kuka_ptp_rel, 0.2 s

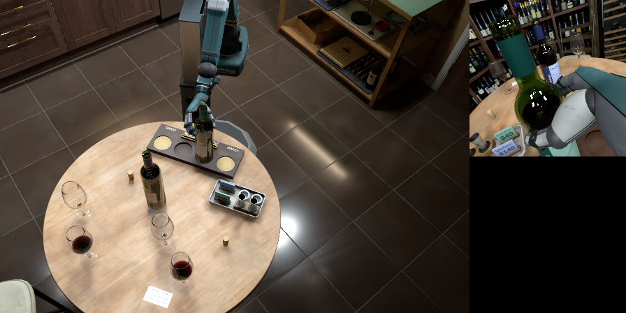R joints 95 11 126 -22 69, 43 -586 204, 50 -68 -53, -80 -59 0, 63, tips 16 9 125, 21 87 125, 4 87 125. Torso joints 677. Base. Camera 228 -1587 1451, -3 58 -81, 99 12 4

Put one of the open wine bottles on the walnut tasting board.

GRIP(63.3)
SET_thumb({thumb_x -1.7, thumb_y -21.7, thumb_z 2.5})
SET_index({index_x 0.4, index_y 13.6, index_z 0.5})
SET_middle({middle_x -0.3, middle_y 9.1, middle_z 0.6})
